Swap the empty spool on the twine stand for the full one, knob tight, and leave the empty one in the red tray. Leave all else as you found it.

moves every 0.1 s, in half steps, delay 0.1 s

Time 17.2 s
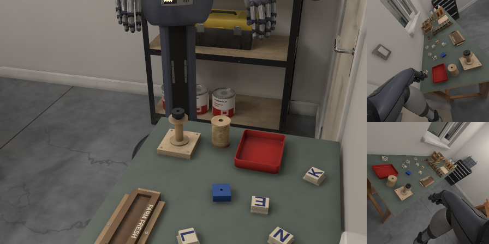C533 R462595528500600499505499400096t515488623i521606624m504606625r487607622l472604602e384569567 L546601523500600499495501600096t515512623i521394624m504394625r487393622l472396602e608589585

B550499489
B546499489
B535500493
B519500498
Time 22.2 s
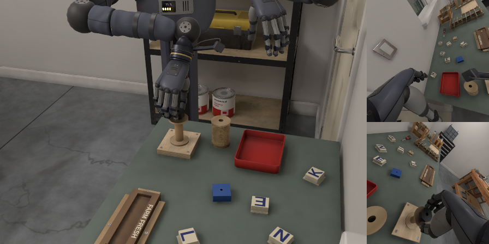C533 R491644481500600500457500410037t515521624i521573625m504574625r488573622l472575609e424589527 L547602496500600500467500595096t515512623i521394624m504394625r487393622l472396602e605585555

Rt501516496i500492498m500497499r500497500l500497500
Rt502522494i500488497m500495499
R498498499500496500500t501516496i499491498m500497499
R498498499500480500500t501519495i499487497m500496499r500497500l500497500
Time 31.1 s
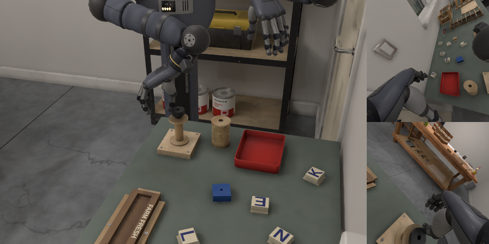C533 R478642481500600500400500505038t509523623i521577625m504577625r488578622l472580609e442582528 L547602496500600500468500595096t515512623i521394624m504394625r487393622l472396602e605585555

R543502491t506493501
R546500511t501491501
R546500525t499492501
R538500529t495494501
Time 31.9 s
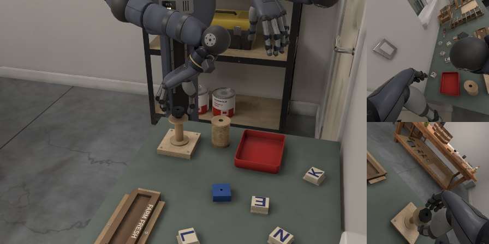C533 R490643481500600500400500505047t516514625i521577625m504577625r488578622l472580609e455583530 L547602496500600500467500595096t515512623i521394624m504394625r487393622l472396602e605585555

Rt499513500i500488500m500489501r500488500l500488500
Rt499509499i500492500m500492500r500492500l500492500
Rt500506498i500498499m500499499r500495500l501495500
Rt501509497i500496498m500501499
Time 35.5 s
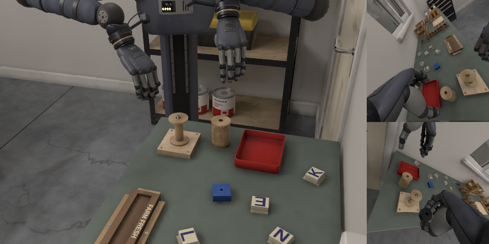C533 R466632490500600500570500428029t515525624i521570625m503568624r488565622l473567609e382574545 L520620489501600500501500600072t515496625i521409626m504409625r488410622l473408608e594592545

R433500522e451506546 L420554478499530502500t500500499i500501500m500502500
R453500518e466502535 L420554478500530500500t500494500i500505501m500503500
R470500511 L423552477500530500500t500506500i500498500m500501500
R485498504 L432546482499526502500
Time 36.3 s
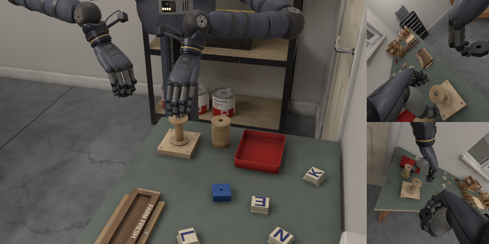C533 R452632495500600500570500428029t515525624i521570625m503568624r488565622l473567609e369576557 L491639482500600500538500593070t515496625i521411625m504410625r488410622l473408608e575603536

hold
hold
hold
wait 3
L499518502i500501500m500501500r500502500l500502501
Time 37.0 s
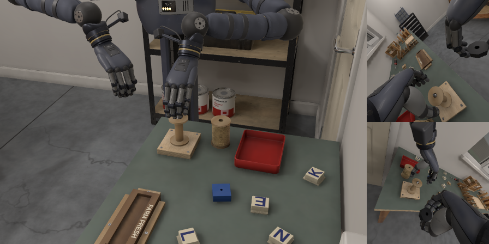C533 R452632495500600500570500428029t515525624i521570625m503568624r488565622l473567609e369576557 L490640481500600500539500592070t515496625i521411625m504410625r488410622l473408608e574603536

L499536502502500501500t500494500i500504500m500502500r500506500l500506501
L500542500i500505500m500505500r500505500l500505501
L500534500t500497500i500505500m500505500r500505500l500505500
L502520501t500497500i500505500m500505500r500504500l500504500
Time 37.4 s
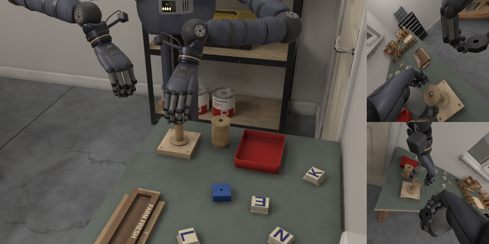C533 R452632495500600500570500428029t515525624i521570625m503568624r488565622l473567609e369576557 L490646481500600500539500592063t515491625i521414625m504413625r488415622l473414609e573607537

Li500504500m500505500
Lt500497500r500502500
Lt500497500i500505500m500505500r500505500l500504500
Lt500496500i500505500m500505500r500505500
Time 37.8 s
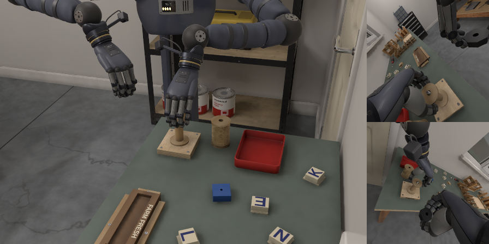C533 R452632495500600500570500428029t515525624i521570625m503568624r488565622l473567609e369576557 L490648482500600500539500592054t515489625i521419625m504419625r488419622l473417609e574608537

Li500501500r500504500l500503500
Lt500495499i500503499m500501499r500504500l500504500
Lt500486498i500507499m500503499l500503500
Lt501479496i500511498m500505498
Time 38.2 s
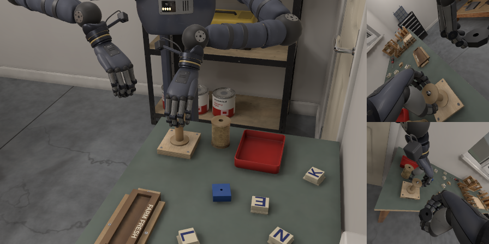C533 R452632495500600500570500428029t515525624i521570625m503568624r488565622l473567609e369576557 L490648481500600500539500592051t515487625i521421625m504421626r488424622l473422609e574608537

Li500511499m500506499
Lt501479496i499514498m500509498r500502500l500502500
hold
Li499515498r500502500l500502500
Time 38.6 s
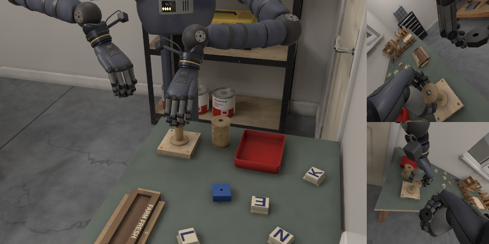C533 R452632495500600500570500428029t515525624i521570625m503568624r488565622l473567609e369576557 L490648482500600500539500592048t515484624i521421625m503421625r488427622l473425609e574608537

hold
L500496500
L500478500
L500454500
L499430502e496458488
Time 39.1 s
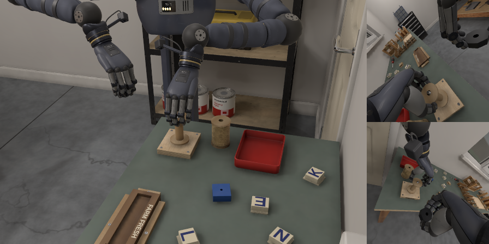C533 R452632495500600500570500428029t515525624i521570625m503568624r488565622l473567609e369576557 L490647481500600500539500592048t515485624i521421625m503422625r488429622l472426609e574607537

L499416502
L500410500
L503414500501498498500
L518436495501490498500
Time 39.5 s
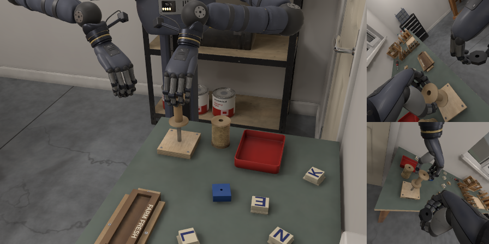C533 R452632495500600500570500428029t515525624i521570625m503568624r488565622l473567609e369576557 L490630482499600500539500592048t515485624i521421625m503422625r488429622l472426609e573598535

L536462491500478500500
L552486488500470500500
L561498487500466500500
L561506487500464500500e525492510
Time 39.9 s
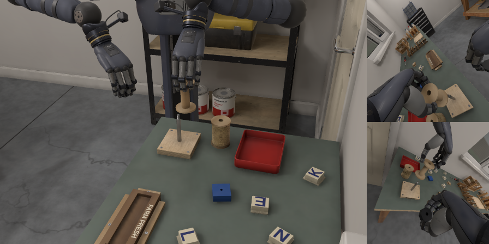C533 R452632495500600500570500428029t515525624i521570625m503568624r488565622l473567609e369576557 L497620480500600500525500597048t515485624i521421625m503422625r488429622l472426609e575593535

L562506485500462500500e525492510
L560504484500462500500e520496509
L562504485501462498500e516504509
L561504487501464498500e516500509
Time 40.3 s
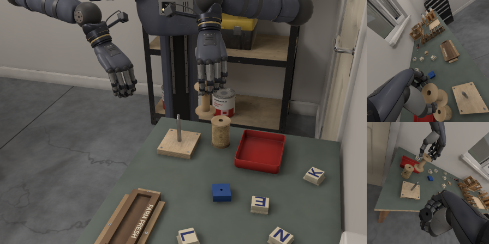C533 R452632495500600500570500428029t515525624i521570625m503568624r488565622l473567609e369576557 L510621476499600500497499600048t515485624i521421625m503422625r488429622l472426609e580593537

L561508487500464500500
Rt501511497i500489497 L561506487498464499500
L561506487500462497500
L559506485501462498500
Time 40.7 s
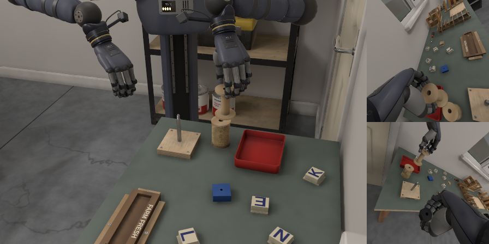C533 R452632495500600500570500428029t515525624i521570625m503568624r488565622l473567609e369576557 L524623473499600500470500595048t515485624i521421625m503422625r488429622l472426609e584593539

L559508485500464500500
L555510488500464500500
L550516489500464500500
L544526489500466500500
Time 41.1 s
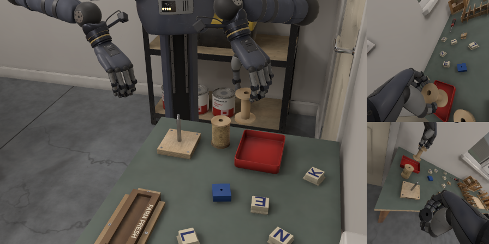C533 R452632495500600500570500428029t515525624i521569625m503568624r488565622l473567609e369576557 L536625470500600501444499583048t515485624i521421625m503422625r488429622l472426609e585594539

L540538492501470498500
L533554491500482497500e505518506
L525566496e512522511
L516556499
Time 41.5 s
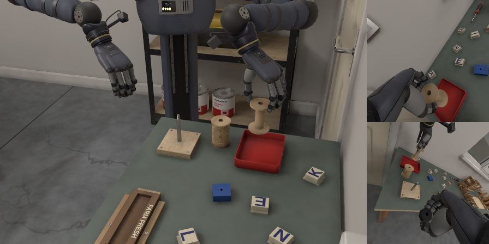C533 R452632495500600500570500428029t515525624i521569625m503568624r488565622l473567609e369576557 L545633467500600501428500570048t515485624i521421625m503422625r488429622l472426609e585597540

L506538499
L498518499
hold
hold
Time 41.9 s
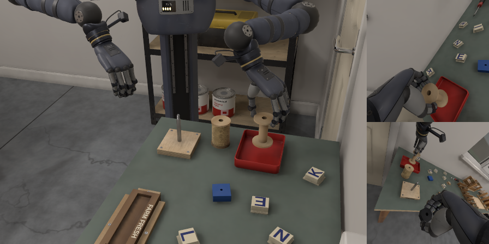C533 R452632495500600500570500428029t515525624i521569625m503568624r488565622l473567609e369576557 L547642467500600500428500569048t515485624i521421625m503422625r488429622l472426609e586601541

hold
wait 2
L499516502499500502500
L500534503
L500540503497500500500
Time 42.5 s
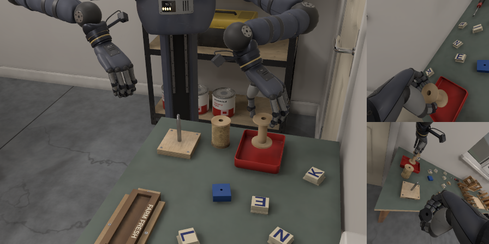C533 R452632495500600500570500428029t515525624i521569625m503568624r488565622l473567609e369576557 L547643467500600500428500570048t515485624i521421625m503422625r488429622l472426609e586602542

L502534501
L502528501
L500520500t500484498i499511499m501506499
L497510500t500495500i500504500m500502500
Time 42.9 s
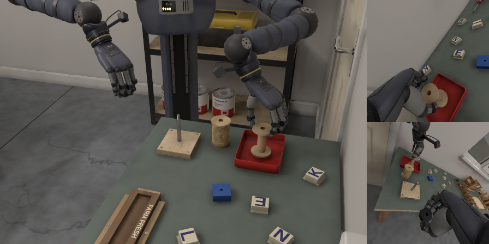C533 R452632495500600500570500428029t515525624i521569625m503568624r488565622l473567609e369576557 L547651467500600499428501570048t515485624i521421625m503422625r488429622l472426609e587605543

Lt500501500i500499500m500499500r500499500l500499500
Lt500502500i500498500m500498500r500497500l500497500
Lt500502500i500497500m500497500r500496500l500496500
Lt500503500i500496500m500496500r500495500l500495500
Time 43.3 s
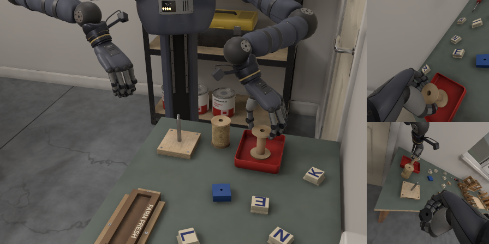C533 R452632495500600500570500428029t515525624i521569625m503568624r488565622l473567609e369576557 L547652467500600499428501570052t515487624i521420626m503420625r488427622l472425609e586606543

Rt502512498 Lt500503500r500490500l501493500
hold
Lm501499500l500495500
Ll499496500
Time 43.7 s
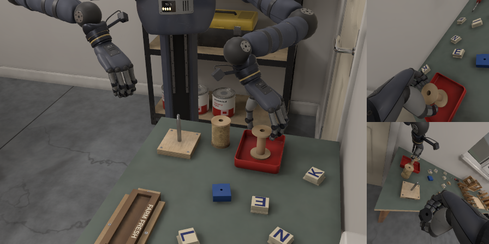C533 R452632495500600500570500428029t515524624i521569625m503568624r488565622l473567609e369576557 L547652467500600499428501570059t515490624i521416626m503416625r488417622l473417610e586606543

hold
hold
L502478501t500504500i500496500m500496500r500495500l500496499
L499454502t500505500i500495500m500495500r500494500l500496499
L487438508500506500500e503466492
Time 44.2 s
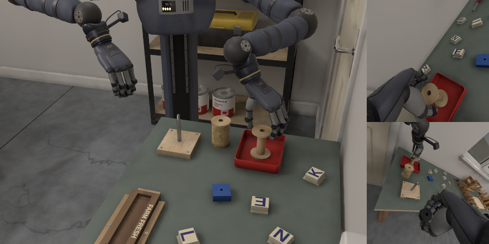C533 R452632495500600500570500428029t515524624i521569625m503568624r488565622l473567609e369576557 L547651467500600499428501570062t515492624i521415626m504415625r488415622l472412609e587606543

L470436518500512500500m500498500l500498500
L446456531500522500500i500499500
L427484541502532501500
L418502547503536500500
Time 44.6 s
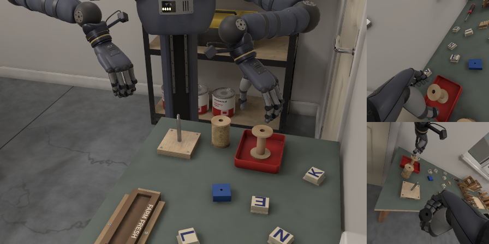C533 R452632495500600500570500428029t515524624i521569625m503568624r488565622l473567609e369576557 L540639471500600498435501576069t515496624i521411626m504411625r488410622l472409608e587600542

L418506547503536500500
L431510539502532501500
L450516529500528500500e494506498
L474522516500520500500e505502503
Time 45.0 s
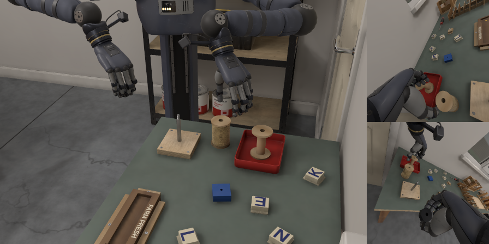C533 R452632495500600500570500428029t515524624i521569625m503568624r488565622l473567609e369576557 L524640481499600500457500590070t515496624i521411626m504411625r488410622l472410609e585602541

L490522508502512501500e507504505
L499516502502506501500e502510504
L500506500e500508503
Le502500501
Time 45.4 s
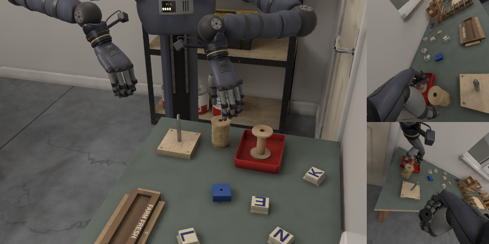C533 R452632495500600500570500428029t515524624i521569625m503568624r488565622l473567609e369576557 L520644483500600500467499594070t515496624i521411626m504411625r488410622l472410609e585604541

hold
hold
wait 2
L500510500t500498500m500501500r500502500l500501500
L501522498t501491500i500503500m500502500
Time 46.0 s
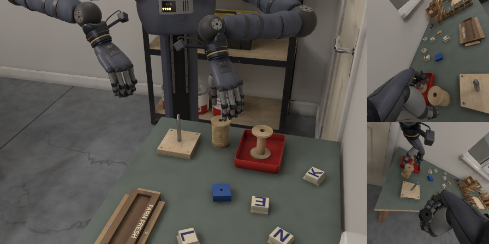C533 R452632495500600500570500428029t515524624i521569625m503568624r488565622l473567609e369576557 L520644483499600500467499594070t515496624i521411626m504411625r488410622l472410609e585604541

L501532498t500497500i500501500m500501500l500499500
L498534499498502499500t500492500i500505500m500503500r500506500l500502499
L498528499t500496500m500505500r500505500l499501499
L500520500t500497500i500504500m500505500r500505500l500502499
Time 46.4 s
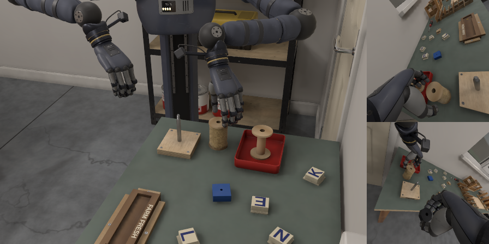C533 R452632495500600500570500428029t515524624i521569625m503568624r488565622l473567609e369576557 L520650483500600500467500595062t515490624i521413626m504413625r488414622l473413610e585607542

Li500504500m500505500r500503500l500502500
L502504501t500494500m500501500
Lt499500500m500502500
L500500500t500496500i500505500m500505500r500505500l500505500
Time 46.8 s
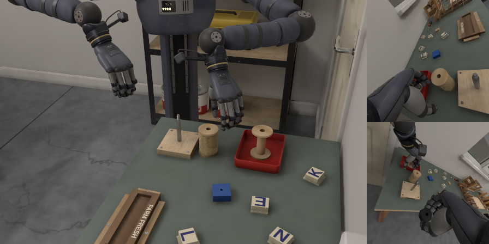C533 R452632495500600500570500428029t515524624i521569625m503568624r488565622l473567609e369576557 L520653483500600500468500595052t515485624i521419626m504419625r488419622l473417609e585608543

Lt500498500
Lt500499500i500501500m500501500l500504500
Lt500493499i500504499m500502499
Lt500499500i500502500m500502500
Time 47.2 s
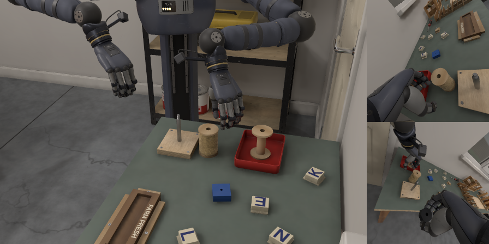C533 R452632495500600500570500428029t515524624i521569625m503568624r488565622l473567609e369576557 L520653483500600500468500595045t515483625i521423626m504423625r488423622l473422609e585608543

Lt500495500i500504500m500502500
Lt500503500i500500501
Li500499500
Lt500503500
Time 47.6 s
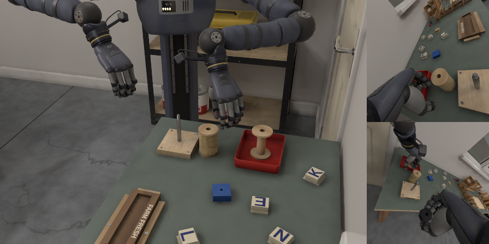C533 R452632495500600500570500428029t515524624i521569625m503568624r488565622l473567609e369576557 L520653483500600500468500595040t515480624i521426626m504425625r488424622l473422609e585608543

L500490500t500508500i500492499m500493500r500493500l500493500
L500472500t500514500i500486500m500486500r500486500l500488500
L495462497500504500500r500488500
Rt503513497m501498499 L488460486500512500500
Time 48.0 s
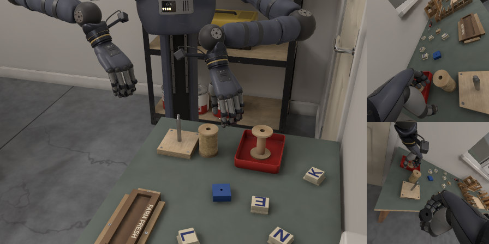C533 R452632495500600500570500428029t515524624i521569625m503568624r488565622l473567609e369576557 L520649483500600500468500595062t515491624i521414625m504414625r488413622l472412609e585607542

L478470475500520500500l500498499
L471488468500528500500e486484488
L470500466500528500500
L475500470500524500500l500499500
